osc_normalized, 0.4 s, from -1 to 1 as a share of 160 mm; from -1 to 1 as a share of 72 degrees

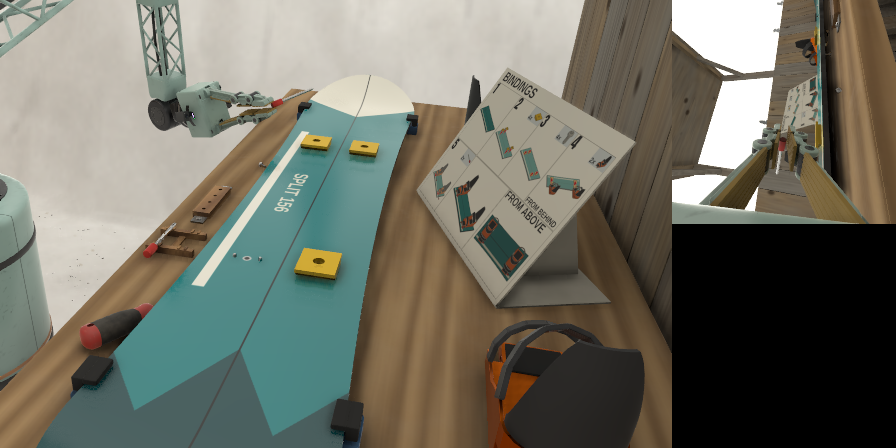R 573 -389 69, -46 -85 25, 3 -30 -95, 12. Base. Camera -761 -725 483, 88 10 -46, 15 -99 7

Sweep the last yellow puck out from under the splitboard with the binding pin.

[0.074, 0.128, -0.125, 0.039, 0.110, 0.075, 1.00, 0.000, 0.000, 0.000]
